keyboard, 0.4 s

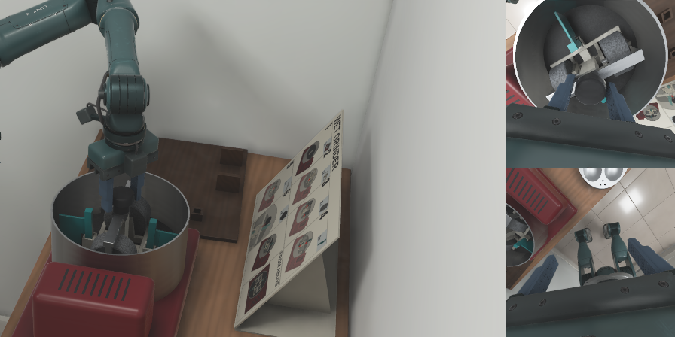R -320 738 904, -1 100 -1, -59 -1 -81, 110. L -117 898 1127, -1 100 0, 74 0 67, 49. Base. Camera 1907, 7 58 81, 99 -12 0

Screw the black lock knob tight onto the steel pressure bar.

L> d1 w1 q36
